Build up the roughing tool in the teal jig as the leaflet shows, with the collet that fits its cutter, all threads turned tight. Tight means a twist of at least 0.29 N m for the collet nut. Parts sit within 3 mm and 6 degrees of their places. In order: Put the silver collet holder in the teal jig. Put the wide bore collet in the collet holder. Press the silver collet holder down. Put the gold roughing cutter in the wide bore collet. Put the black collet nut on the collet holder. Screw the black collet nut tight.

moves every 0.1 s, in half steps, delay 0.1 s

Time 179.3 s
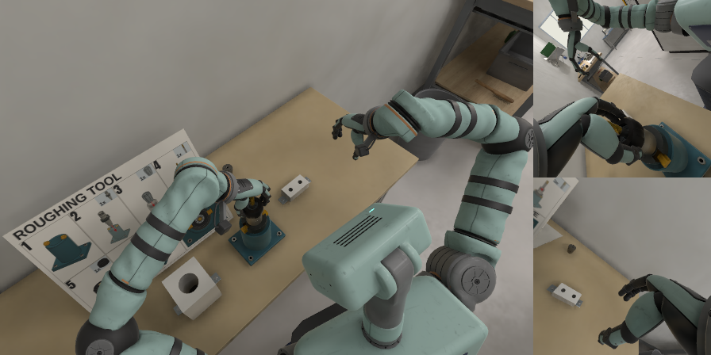C557 R541642366500600500456500590060t513503605i520576606m506576605e621625354 L485656333500600501414500449044t514490605i520434605m505433605e429637263

L500498500500532500500t500501500i500499500m500499500e504534542
L500498497500502500500t500501500i500499500m500498500
L501498496500478500500t500502500i499498500m500498500e496490482
L502498497500450500500t500502500i499498500m500497500e496466455
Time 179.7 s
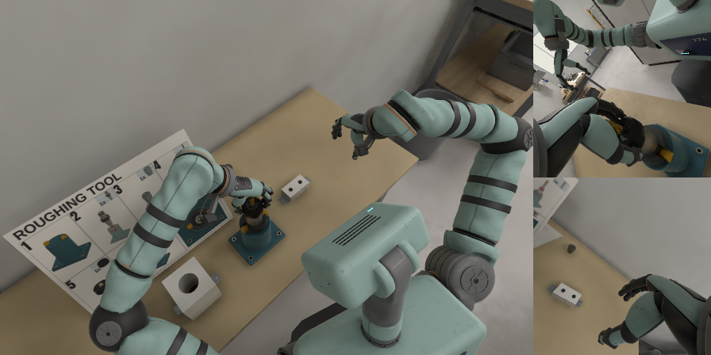C557 R541642366500600500456500590060t513503605i520576606m506576605e621626354 L485656333500600501407500464047t514491605i521432605m505431606e430642270

L501496496500424500500t500504500i499496500m500496500
L500496497501406498500i500497500
L501498498501396498500t499497500i500503500m500504500
L501498498501392498500t499495500
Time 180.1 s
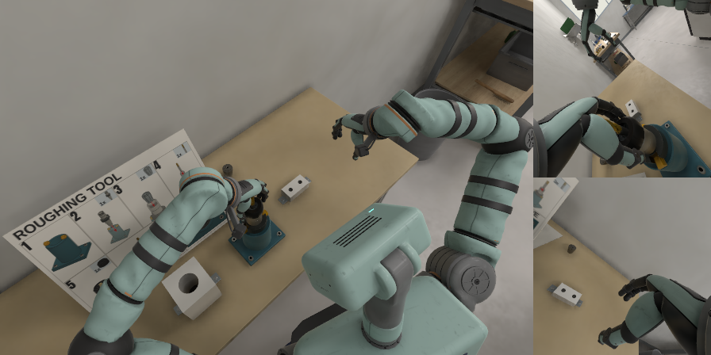C557 R541642366500600500456500590060t513503605i520576606m506576605e621625354 L485656333500600500436500423054t514494605i520428605m505428606e429634259

L503496500501390498500i500505500m500505500
L503494500500394500500t500496500i500499500m500501500e545448510
L502494497502404501500t500499500i500501500m500502499
L501496498502428501500t501495500i500503500m500503499
